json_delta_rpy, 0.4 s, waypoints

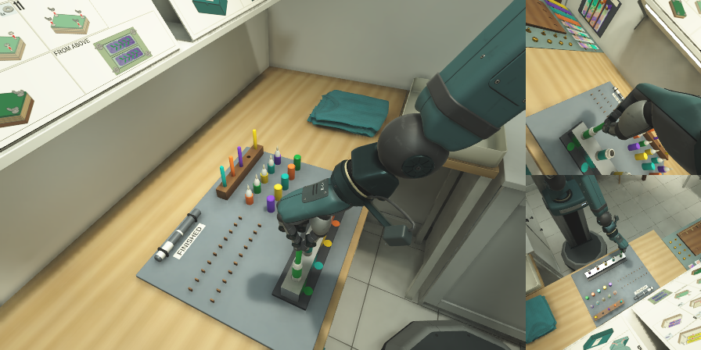R 537 180 958, 4 2 -100, 95 32 4, 0, tips 15 37 125, 18 47 124, 6 44 67. Camera 434 451 1383, 38 -62 -68, -87 -49 -4

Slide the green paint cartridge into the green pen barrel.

{"arm": {"position": {"x": -2.7, "y": -1.0, "z": -40.6}, "rotation": {"roll": -0.3, "pitch": 0.0, "yaw": -0.3}, "thumb": {"thumb_x": 0.8, "thumb_y": 9.8, "thumb_z": -2.6}, "index": {"index_x": 0.4, "index_y": -3.9, "index_z": -1.3}, "middle": {"middle_x": 0.0, "middle_y": 0.0, "middle_z": 0.2}}}
